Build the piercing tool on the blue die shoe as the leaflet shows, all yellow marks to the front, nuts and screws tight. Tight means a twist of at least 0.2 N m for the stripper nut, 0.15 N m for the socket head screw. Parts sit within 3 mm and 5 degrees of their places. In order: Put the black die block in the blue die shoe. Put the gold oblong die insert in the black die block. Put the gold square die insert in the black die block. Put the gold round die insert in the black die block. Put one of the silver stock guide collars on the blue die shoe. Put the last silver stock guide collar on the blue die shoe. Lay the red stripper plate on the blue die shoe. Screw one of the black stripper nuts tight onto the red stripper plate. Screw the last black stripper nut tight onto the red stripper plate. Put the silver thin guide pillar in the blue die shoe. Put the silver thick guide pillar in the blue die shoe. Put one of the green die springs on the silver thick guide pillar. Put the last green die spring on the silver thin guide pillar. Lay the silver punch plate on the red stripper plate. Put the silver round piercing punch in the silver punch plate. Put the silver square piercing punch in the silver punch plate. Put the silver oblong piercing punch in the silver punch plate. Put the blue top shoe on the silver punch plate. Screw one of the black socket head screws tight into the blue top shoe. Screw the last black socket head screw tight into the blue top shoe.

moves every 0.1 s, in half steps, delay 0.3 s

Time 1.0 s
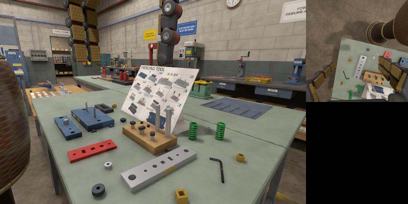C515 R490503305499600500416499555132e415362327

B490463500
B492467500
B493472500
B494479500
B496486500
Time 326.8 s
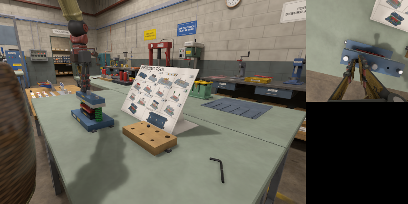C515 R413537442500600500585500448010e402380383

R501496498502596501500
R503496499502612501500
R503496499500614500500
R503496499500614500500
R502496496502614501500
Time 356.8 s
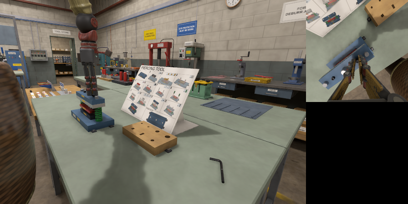C515 R433536420500600500498500400010e413375372

R502502496502618501500
R502502496502618501500
R502502496501616503500
R502502496501616503500
R502502496500618500500
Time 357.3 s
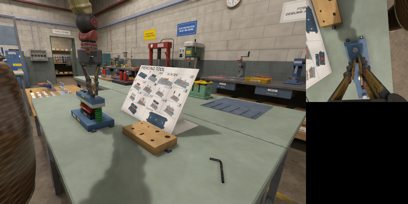C515 R433536420500600500410500456010e413376372

R502502496500618500500
R502502496502618501500
R502502496502616501500
R502502496502616501500
R501502498502618501500
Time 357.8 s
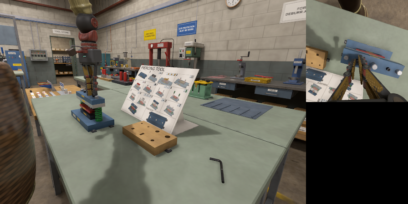C515 R433536420500600500420500559010e413376372

R501502498502618501500
R501502498502618501500
R501502498502618501500
R501502498502616501500
R501502498502616501500
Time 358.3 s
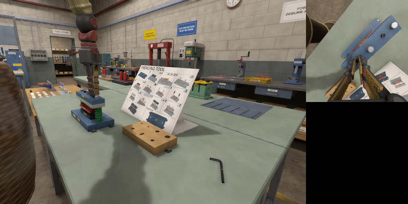C515 R433536419500600500505500600010e413376372

R501502498500618500500
R501502498500618500500
R501502498502610501500
R501502498503568499500
R502500496501524498500
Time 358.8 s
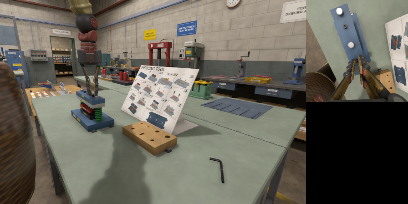C515 R432536420500600499595500532010e413376372

hold
R502500496500502500500
hold
hold
R502496496
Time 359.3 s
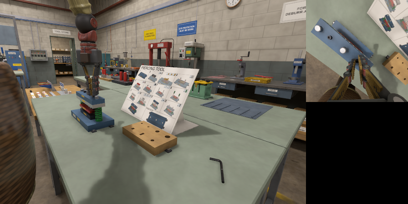C515 R432536420500600500600500491010e413375372

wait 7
R500496496500500500511
hold
hold
hold
hold
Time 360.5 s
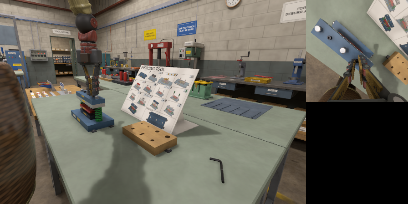C515 R432536420500600500600500490010e413375371

R501498498
hold
R501498498500470500500
R502500496500424500500
R502500496500394500500
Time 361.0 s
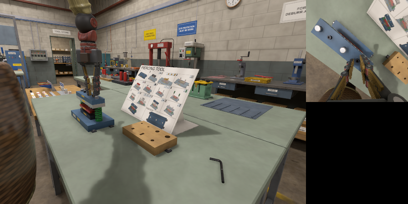C515 R432536420500600500600500490021e413375371

R502498496500386500500
R502496496500386500500
R502496496501386498500
R502496496501386498500
R502496496500384500500
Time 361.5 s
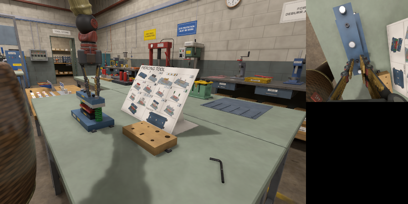C515 R433537420500600500582500557021e413376372

R503498497500384500500
R503498497498386499500
R502498496498386499500
R501496498500386500500
R501496498500386500500
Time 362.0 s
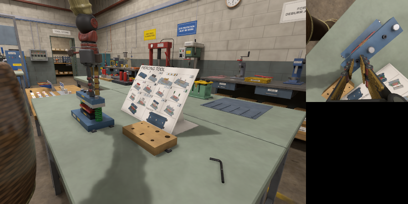C515 R433537420500600500489500599021e413376372

R501496498501386498500
R501498498500386500500
R501498498500386500500
R501496498500386500500
R501496498501384498500
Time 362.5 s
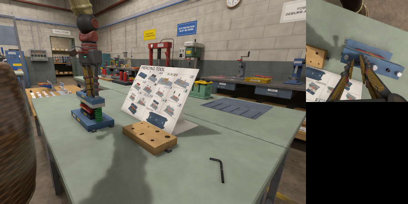C515 R433537420500600500407500537021e413376372

R501496498501384498500
R499496497500386500500
R499496497500386500500
R499498497501386498500
R499498497501386498500
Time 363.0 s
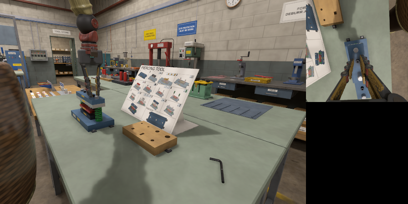C515 R433537420500600500424500435021e413376372

R499496497498386499500
R500496496498386499500
R500498496500386500479
R502498496500414500500
R501496498500462500500
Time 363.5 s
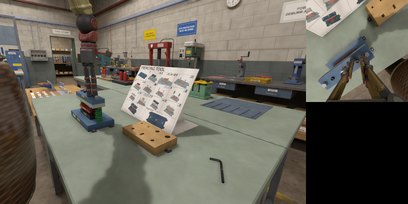C515 R433537420500600500521500402021e413376372

R501496498502492501500
hold
hold
hold
hold
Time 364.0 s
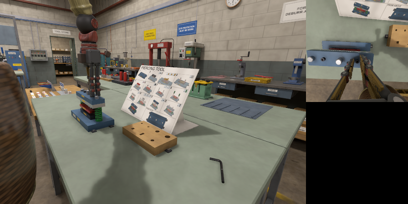C515 R433537420500600500572500431019e413376372

hold
R501498498500530500500
R501498498500576500500
R503498497500604500500
R503498497500614500500
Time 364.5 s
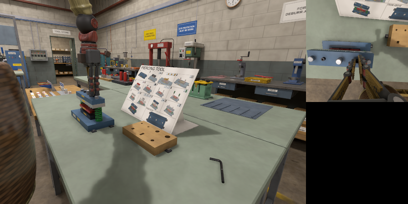C515 R433537420500600500572500431009e413376372

R503498497500616500500
R503498497500614500500
R503498497503614499500
R502498496503614499500
R502498496500614500500
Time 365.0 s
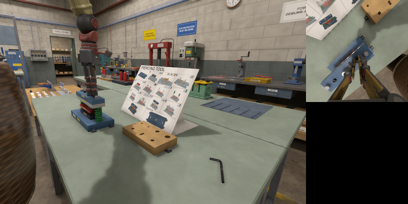C515 R433537420500600499490499401009e413376372

R502498496499616502500
R502498496502616501500
R502498496502614501500
R502498496500614500500
R502498496500614500500
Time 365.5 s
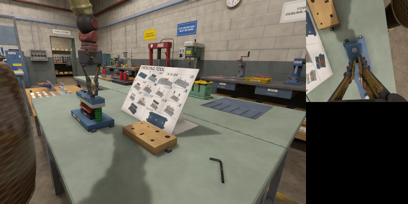C515 R433537420500600499407499462009e413376372

R502498496500614500500
R502498496502616501500
R502498496502616501500
R502498496502614501500
R502498496500614500500
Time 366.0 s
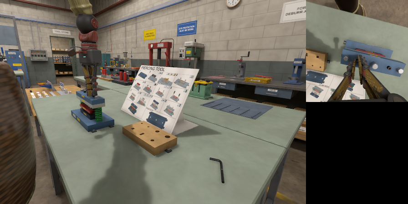C515 R433537420500600499423500563009e413376372

R501498498500614500500
R501498498500614500500
R501498498502614501500
R501498498502616501500
R501498498500616500500
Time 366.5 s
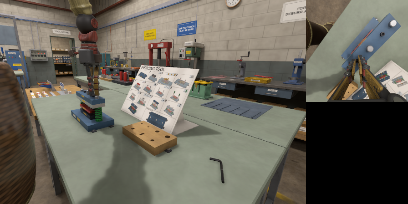C515 R433537420500600500520500598009e413376372

R501498498500614500500
R501498498500614500500
R501498498500584500500
R502498496502538501500
hold
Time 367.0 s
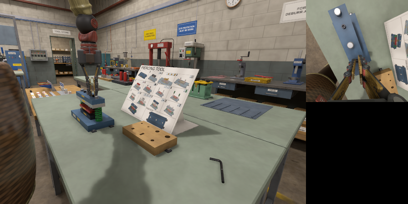C515 R432537420500600500596500529009e413376372

hold
R502498496501500498512
hold
R502498496500498500500
hold
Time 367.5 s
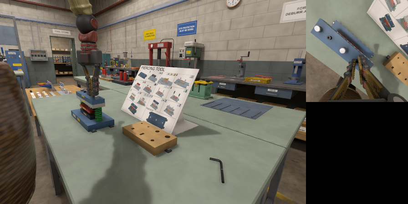C515 R432537420499600500600501490009e413376372

hold
R501498498
R499496497500490500500
R499496497500448500500
R500496496501406498500
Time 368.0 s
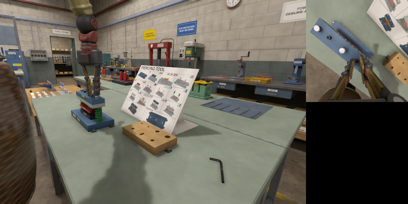C515 R433537420500600500600500491021e413376372

R502496496501388498500
R502498496500386500500
R502498496498386499500
R502498496498386499500
R502496496500386500500
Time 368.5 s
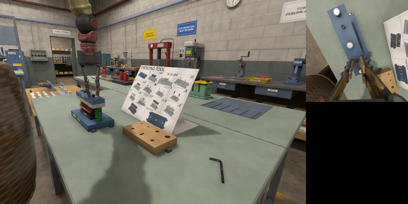C515 R433537420500600500588500548021e413376372

R502496496500386500500
R502496496500386500500
R502496496500386500500
R502498496500386500500
R501498498500384500500
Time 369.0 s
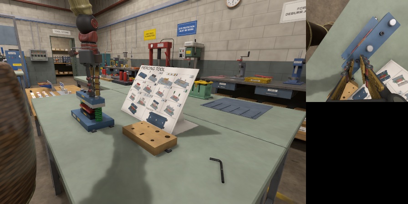C515 R433537420500600500500500600021e413376372

R501498498501384498500
R503496499501386498500
R501496498500386500500
R501496498498386499500
R501496498499386497500
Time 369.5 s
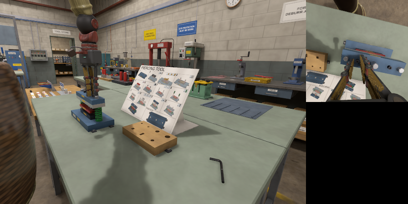C515 R433537420500600500412500547021e413376372

R501496498500386500500
R499498497500386500500
R499498497500386500500
R499496497500384500500
R501496498501384498500
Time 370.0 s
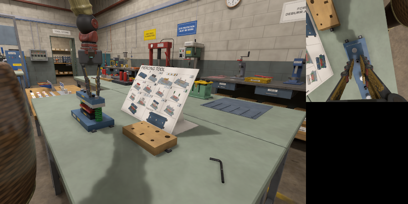C515 R433537420500600500411500454021e413376372

R499496497501386498500
R499498497500386500500
R499498497500386500500
R500496496500396500479
R500496496500438500500
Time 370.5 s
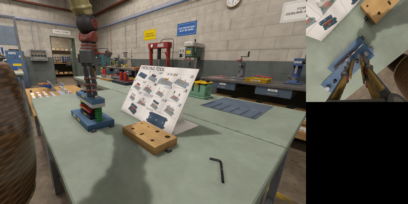C515 R433537420500600500510500401021e413376372

R502496496500480500500
hold
hold
hold
hold
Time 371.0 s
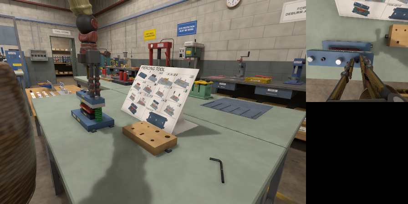C515 R433537420500600500572500431020e413376372

hold
R502498496500512500500
R502498496500552500500
R502498496500592500500
R502498496502612501500
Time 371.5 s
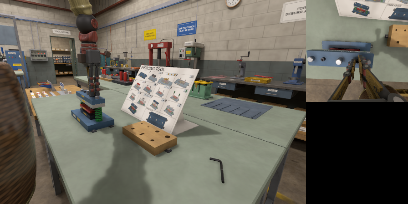C515 R433537420500600500572500431010e413376372

R502498496502614501500
R501498498500614500500
R501498498500614500500
R501498498502616501500
R502498496502616501500
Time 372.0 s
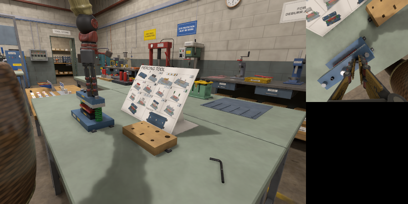C515 R433537420500600500500500400010e413376372

R501498498502614501500
R501498498502614501500
R501498498502614501500
R502498496502614501500
R502498496502614501500
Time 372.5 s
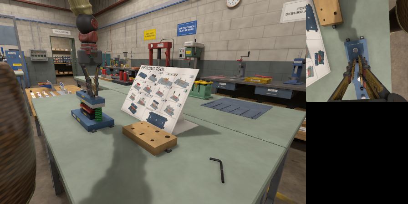C515 R433537420500600500417500444010e413376372

R502498496501616503500
R501498498501616503500
R501498498500614500500
R501498498500614500500
R502498496502614501500
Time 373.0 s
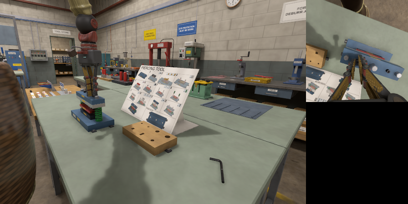C515 R433537420500600500417500555010e413376372

R502498496502614501500
R502498496500616500500
R501498498500616500500
R501498498500614500500
R501498498501614498500
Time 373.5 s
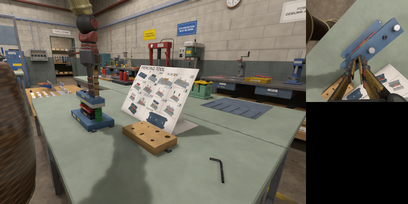C515 R433537420499600500509500600010e413376372

R501498498501614498500
R501498498502614501500
R501498498502604501500
R502498496500562500500
R502498496500520500500
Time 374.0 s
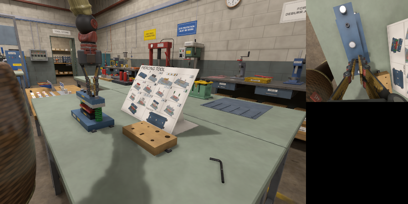C515 R432537420500600499592500539010e413376372

hold
hold
R502498496500500500511
hold
hold
hold
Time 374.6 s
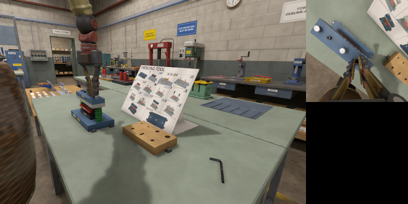C515 R432537420500600500600500490010e413376372

hold
hold
hold
hold
R499496497501490498500
R500496496501448498500
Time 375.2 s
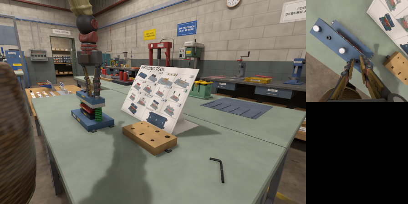C515 R433537420500600500600500490021e413376372

R500496496500406500500
R502496496500388500500
R502496496500386500500
R502496496500386500500
R502498496500386500500
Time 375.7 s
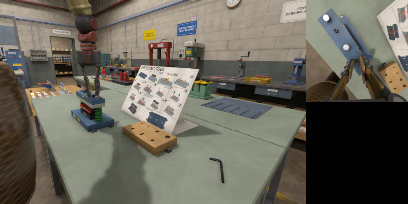C515 R432537420500600500596500527021e413376372

R502498496500384500500
R502498496498384499500
R503496497499386497500
R501496498500386500500
R501496498500386500500
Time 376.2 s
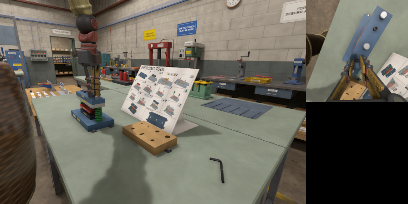C515 R433537420500600500521500598021e413376372

R502496496500386500500
R502496496500386500500
R501498498500386500500
R501498498501384498500
R501498498501384498500
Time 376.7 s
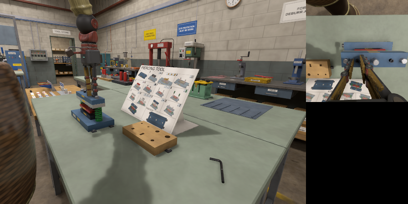C515 R433537420500600500424500565021e413376372

R501496498500386500500
R501496498498386499500
R501496498501386498500
R499498497500386500500
R499496497500386500500
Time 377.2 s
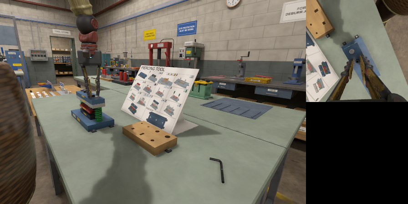C515 R433537420500600500407500463021e413376372

R501496498501386498500
R499496497501386498500
R497498497500384500500
R499498497500384500500
R502498496500396500479
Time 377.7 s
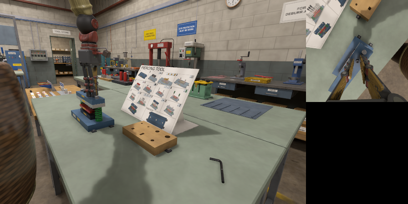C515 R433537420500600500488500401021e413376372

R502496496500438500500
hold
hold
hold
hold
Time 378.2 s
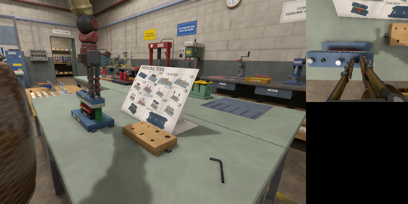C515 R433537420500600500572500430021e413376372

hold
hold
R502496496501510498500
R501496498500552500500
R501496498500594500500
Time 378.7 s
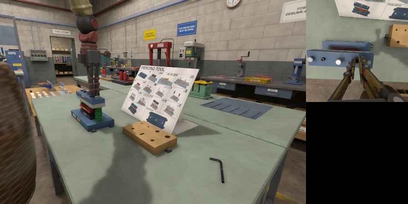C515 R433537420500600500572500431010e413376372

R503496499500612500500
R503496497502614501500
R503496497502614501500
R503496497500614500500
R502496496500616500500
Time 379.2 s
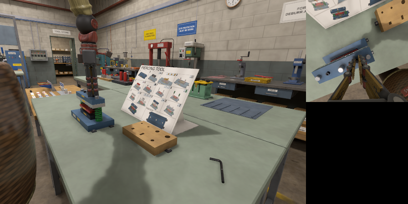C515 R433537420500600500522500402009e413376373

R502496496502616501500
R502496496502614501500
R502496496500614500500
R502498496500614500500
R502498496502614501500
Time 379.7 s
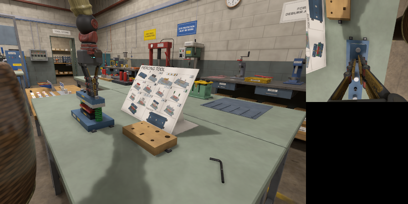C515 R433537420500600500424500435009e413376372

R502498496502616501500
R502498496502616501500
R502498496502614501500
R502496496502614501500
R502496496502614501500
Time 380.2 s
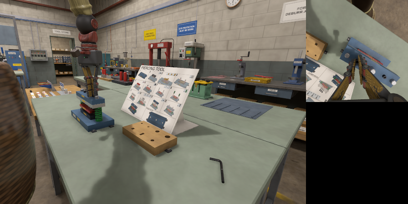C515 R433537420500600500407500536009e413376372

R502496496502614501500
R501496498502616501500
R501496498502616501500
R501496498502614501500
R501498498502614501500
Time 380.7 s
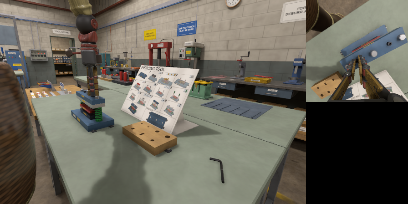C515 R433537420500600500487500599009e413376372

R501498498500616500500
R501498498500616500500
R501498498502614501500
R501498498502602501500
R501496498500562500500
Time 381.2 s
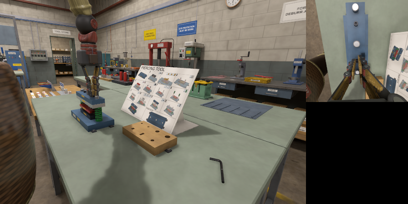C515 R432537420500600500582500557009e413376372

R501496498500522500500
hold
hold
R502496496500500500512
hold
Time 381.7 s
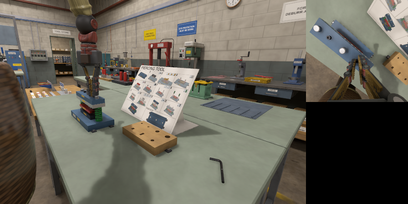C515 R432537420500600500600500490009e413376372

hold
hold
hold
R499498497
R499498497500488500500
R502498496500446500500
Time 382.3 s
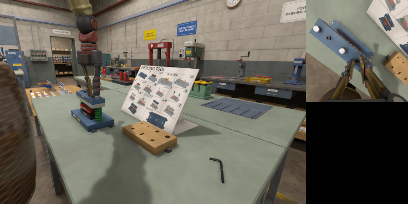C515 R433537420500600500599500490021e413376372

R502496496500406500500
R500496496500390500500
R500496496500386500500
R502498496500386500500
R502498496500386500500
